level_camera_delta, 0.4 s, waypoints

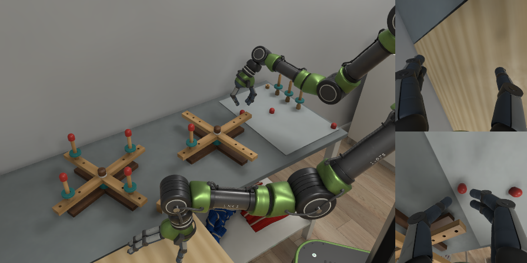R 215 954 1442, 1 100 -1, 96 0 29, 33, tips 0 -26 145, 12 24 146, -12 24 146. L -108 897 602, -53 85 -6, 84 53 9, 126, tips 0 75 145, 12 -74 147, -12 -74 147. Base. Camera 1033, 0 62 79, 100 -1 0

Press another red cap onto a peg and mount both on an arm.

R502523502501500500499t500500500i500500500m500499500 L500500500 B500500500
